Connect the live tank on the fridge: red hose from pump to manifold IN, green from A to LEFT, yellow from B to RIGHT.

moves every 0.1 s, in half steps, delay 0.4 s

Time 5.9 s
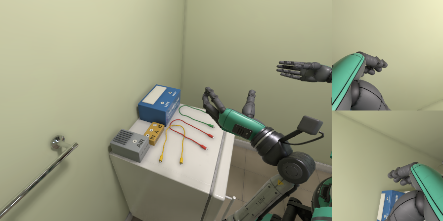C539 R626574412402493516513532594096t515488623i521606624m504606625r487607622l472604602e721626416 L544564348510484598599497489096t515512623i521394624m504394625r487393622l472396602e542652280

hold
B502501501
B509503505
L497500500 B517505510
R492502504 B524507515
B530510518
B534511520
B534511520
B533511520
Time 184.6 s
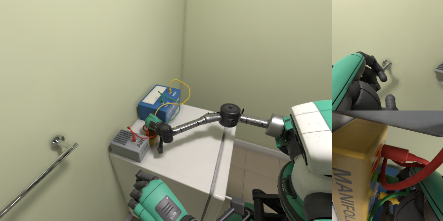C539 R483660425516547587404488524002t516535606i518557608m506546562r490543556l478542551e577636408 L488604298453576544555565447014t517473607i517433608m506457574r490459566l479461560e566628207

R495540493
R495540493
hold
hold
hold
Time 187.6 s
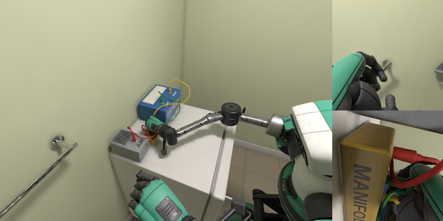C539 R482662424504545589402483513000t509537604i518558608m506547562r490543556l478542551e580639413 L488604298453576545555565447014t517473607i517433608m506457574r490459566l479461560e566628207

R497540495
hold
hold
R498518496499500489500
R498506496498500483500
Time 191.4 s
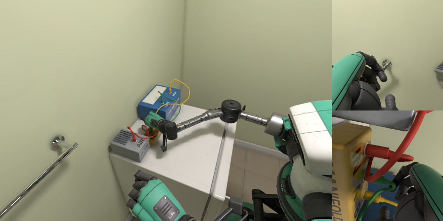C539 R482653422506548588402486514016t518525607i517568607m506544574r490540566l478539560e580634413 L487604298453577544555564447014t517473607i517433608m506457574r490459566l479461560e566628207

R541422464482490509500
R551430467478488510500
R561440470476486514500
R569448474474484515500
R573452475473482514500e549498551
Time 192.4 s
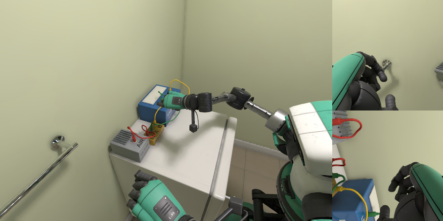C539 R504619404479571568404472500015t518526606i517568607m506544574r490540566l478539560e591624426 L487605298453577544555564447014t517473607i517433608m506457574r490459566l479461560e566629207

R507496498
hold
hold
hold
hold
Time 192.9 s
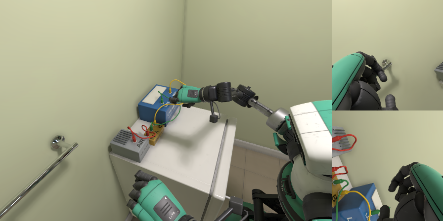C539 R514614401469577555406465496015t518526606i517568607m506544574r490540566l478539560e600624433 L487604298453577544555564447014t517473607i517433608m506457574r490459566l479461560e566628207

hold
hold
hold
hold
hold
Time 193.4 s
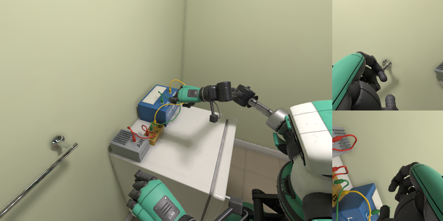C539 R514613401469578555406465496015t518526606i517568607m506544574r490540566l478539560e600624433 L487604298453577544555564447014t517473607i517433608m506457574r490459566l479461560e566628207

hold
hold
hold
hold
hold
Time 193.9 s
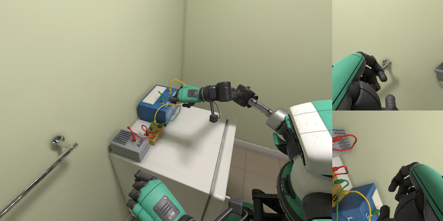C539 R514613401469578555406465496015t518526606i517568607m506544574r490540566l478539560e600624433 L487604298453577544555564447014t517473607i517433608m506457574r490459566l479461560e566628207

done
